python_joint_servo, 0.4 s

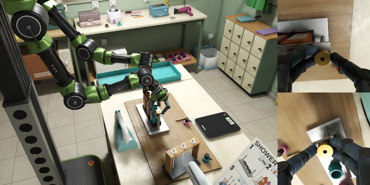R joints 3 8 95 -11 -64 -164, 584 -266 167, 0 0 -100, -95 30 -1, 21, tips 0 -19 145, 12 19 146, -12 19 146. L joints -33 33 59 -38 -106 -73, 580 -23 168, 0 0 -100, 16 99 0, 21, tips 0 19 146, 12 -19 146, -12 -19 147. Torso joints 833. Base. Camera 236 -1160 1006, 21 78 -59, 96 -28 -3
right.servo_j([0.050, 0.143, 1.661, -0.185, -1.122, -2.867])
right.gripper.move(0.021)
right.move_thumb(0.000, -0.019, 0.145)
right.move_index(0.012, 0.019, 0.146)
right.move_middle(-0.012, 0.019, 0.146)
left.servo_j([-0.572, 0.572, 1.027, -0.663, -1.851, -1.269])
left.gripper.move(0.021)
left.move_thumb(0.000, 0.019, 0.146)
left.move_index(0.012, -0.019, 0.146)
left.move_middle(-0.012, -0.019, 0.147)
torso.move(0.833)
base.move(0.000, 0.000, 0.000)

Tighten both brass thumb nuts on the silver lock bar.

right.servo_j([-0.003, 0.182, 1.615, -0.456, -1.264, -2.414])
right.gripper.move(0.004)
right.move_thumb(0.000, -0.013, 0.144)
right.move_index(0.012, 0.015, 0.145)
right.move_middle(-0.012, 0.015, 0.146)
left.servo_j([-0.581, 0.479, 1.179, -0.697, -1.644, -1.621])
left.gripper.move(0.004)
left.move_thumb(0.000, 0.012, 0.144)
left.move_index(0.012, -0.015, 0.146)
left.move_middle(-0.012, -0.014, 0.146)
